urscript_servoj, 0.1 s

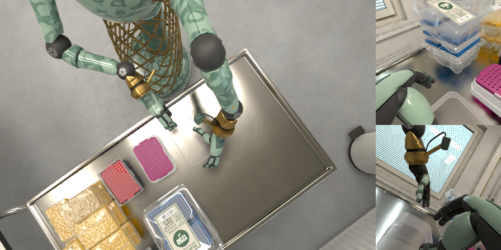R joints 40 0 97 89 -25 40 -95, 375 201 931, 31 59 -74, 70 39 60, 42, tips 13 12 105, 18 67 105, 4 67 105. L joints 124 21 -26 97 -78 37 98, 448 305 940, 10 -53 -84, -88 -44 17, 81, tips 13 20 98, 17 -98 99, 3 -98 100. Torso joints 741. Camera 472 277 1887, -9 -2 -100, -17 99 -1
servoj([0.6925, -0.0042, 1.7010, 1.5478, -0.4418, 0.7030, -1.6555]) # right
rq_move(122) # right
set_thumb([0.013, 0.012, 0.105]) # right
set_index([0.018, 0.067, 0.105]) # right
set_middle([0.004, 0.067, 0.105]) # right
servoj([2.1589, 0.3582, -0.4556, 1.6925, -1.3671, 0.6536, 1.7100]) # left
rq_move(0) # left
set_thumb([0.013, 0.020, 0.098]) # left
set_index([0.017, -0.098, 0.099]) # left
set_middle([0.003, -0.098, 0.100]) # left
set_torso([0.741])

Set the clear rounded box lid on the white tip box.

servoj([0.6916, -0.0206, 1.7026, 1.5143, -0.4520, 0.6861, -1.6454]) # right
rq_move(121) # right
set_thumb([0.013, 0.012, 0.104]) # right
set_middle([0.003, 0.066, 0.105]) # right
servoj([2.1290, 0.3833, -0.4443, 1.6473, -1.4281, 0.6529, 1.8829]) # left
set_thumb([0.013, 0.020, 0.099]) # left
